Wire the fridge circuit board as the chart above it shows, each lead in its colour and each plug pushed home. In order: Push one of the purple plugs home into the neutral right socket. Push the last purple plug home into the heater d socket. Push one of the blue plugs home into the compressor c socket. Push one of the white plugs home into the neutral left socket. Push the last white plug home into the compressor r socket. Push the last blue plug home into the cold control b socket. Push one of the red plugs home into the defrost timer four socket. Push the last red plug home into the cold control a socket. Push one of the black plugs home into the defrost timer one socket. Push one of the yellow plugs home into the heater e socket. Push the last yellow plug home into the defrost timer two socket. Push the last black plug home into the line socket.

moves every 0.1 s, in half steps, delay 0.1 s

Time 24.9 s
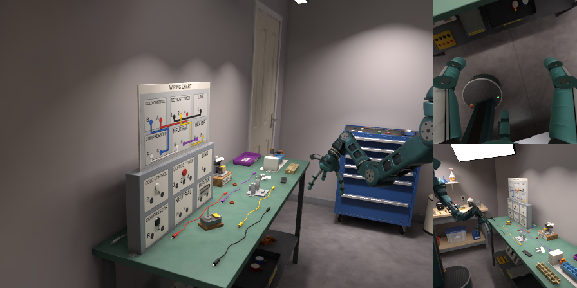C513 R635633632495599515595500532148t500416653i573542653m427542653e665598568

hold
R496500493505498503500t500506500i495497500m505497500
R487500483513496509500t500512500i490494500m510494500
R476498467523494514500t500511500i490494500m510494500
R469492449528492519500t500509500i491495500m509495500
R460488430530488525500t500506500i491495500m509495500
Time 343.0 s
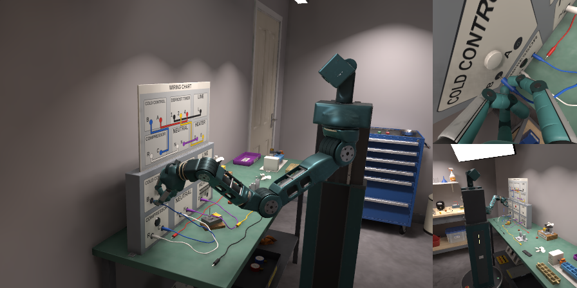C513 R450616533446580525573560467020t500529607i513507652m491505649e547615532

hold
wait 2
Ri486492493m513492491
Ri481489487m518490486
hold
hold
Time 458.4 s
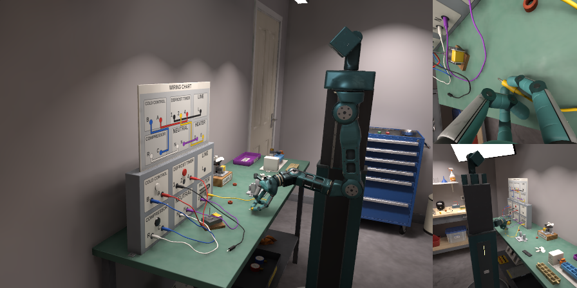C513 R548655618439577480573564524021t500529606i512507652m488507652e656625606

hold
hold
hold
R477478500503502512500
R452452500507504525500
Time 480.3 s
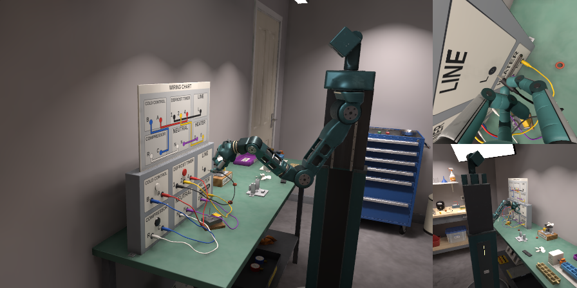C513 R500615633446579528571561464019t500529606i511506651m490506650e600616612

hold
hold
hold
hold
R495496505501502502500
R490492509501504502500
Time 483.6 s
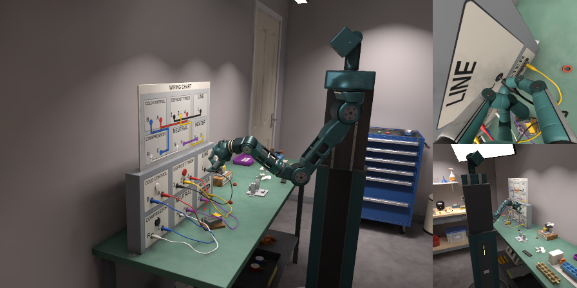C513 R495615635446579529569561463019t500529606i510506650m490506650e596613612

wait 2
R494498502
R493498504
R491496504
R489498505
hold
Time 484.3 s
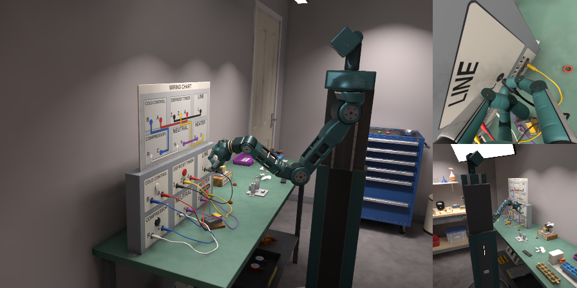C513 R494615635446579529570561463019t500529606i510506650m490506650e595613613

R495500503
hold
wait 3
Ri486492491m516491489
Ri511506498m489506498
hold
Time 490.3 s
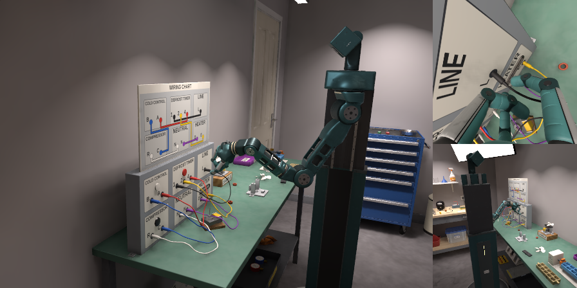C513 R498617634446579529569562463035t500529606i520511646m479512646e599615612

Ri496498504m506497504
Ri497498503m504498503
hold
hold
hold
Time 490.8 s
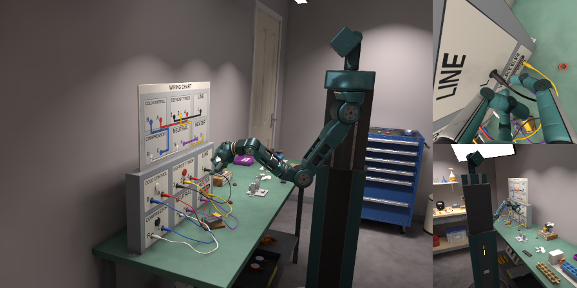C513 R498617634446579529569562463030t500529606i517510653m482510653e599615612

R509478496
R522454490
R537446484
R546450480
R554458476
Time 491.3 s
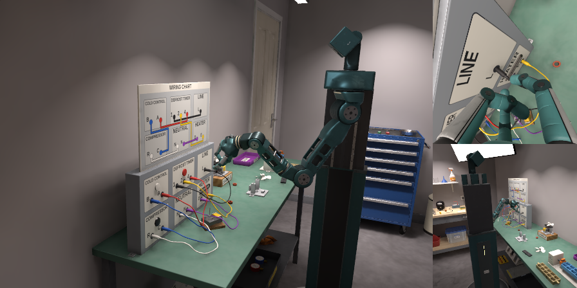C513 R504608631445579529569562463030t500529606i517510653m482510653e599615611

R557464475
R559470474
R561474474
R561476474
R561474472
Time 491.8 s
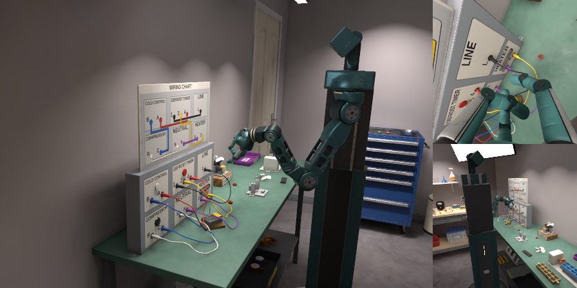C513 R522599624445578529569562463030t500529606i517510653m482510653e604617607

R561474472
R559476474
R552478478
R541484483
R522492490
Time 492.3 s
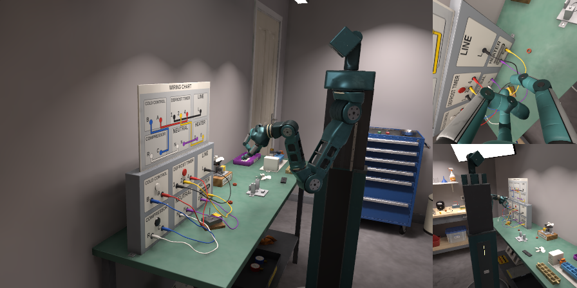C513 R535593618445578529569562463030t500529606i517510653m482510653e606618603

R507498496
hold
hold
Rt500468539
Rt500453543i505503500m496502500
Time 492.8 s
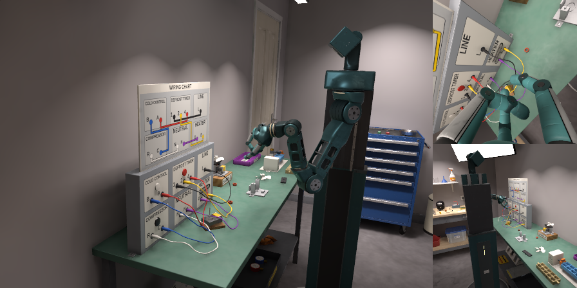C513 R537592617446579529569562463028t500526614i517510653m482510653e606618601

Rt500448537i509505500m491505500
Rt500460515i514508500m486508500
Rt500472505i516509500m484509500
Rt500478502i517510500m483510500
Rt500482500i517510500m483510500
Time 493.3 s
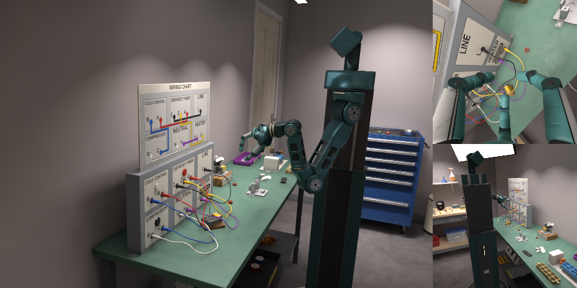C513 R537592617446579529569562463062t500462652i534520653m466520653e606618601

Rt500479500i517510500m483510500
Rt500479500i516509500m484510500
Rt500480500i516509500m484509500
Rt500484500i516509499m484509499
Rt500482500i513508500m484509500
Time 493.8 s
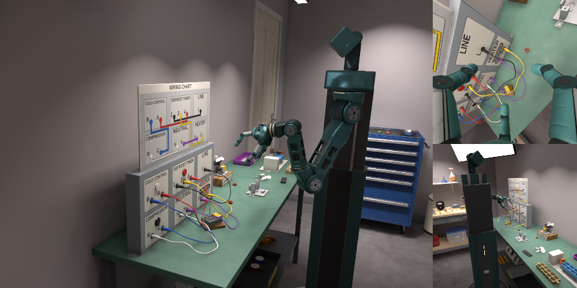C513 R537592617446579529569562463114t500434653i556533653m444533653e606618601

Rt500484500i511506500m486508499
Ri508505500
Ri506504500
hold
Rt500499500
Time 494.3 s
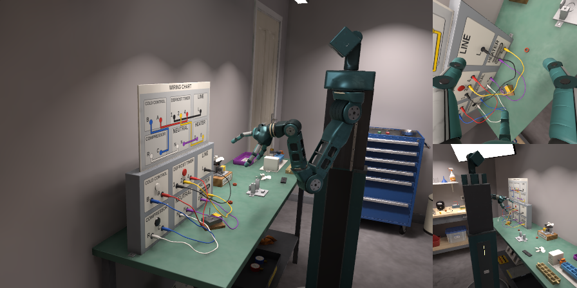C513 R537592617446579529569562463148t500416653i573542653m427542652e606618601

hold
hold
hold
Rt500501500
hold
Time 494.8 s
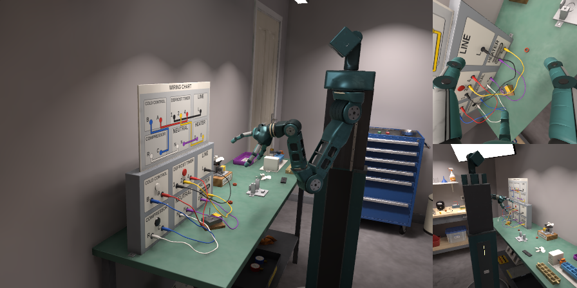C513 R537592617446579529569562463148t500415653i573542653m427542652e606618601

hold
hold
hold
hold
hold
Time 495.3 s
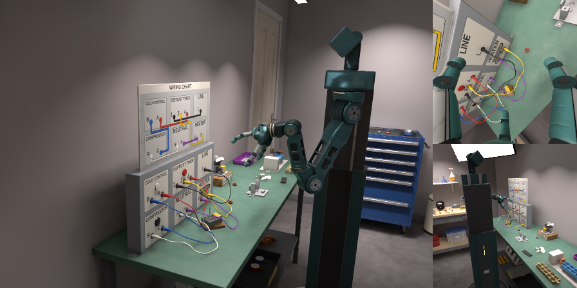C513 R537592617446579529569562463148t500416653i573542653m427542652e606618601

done
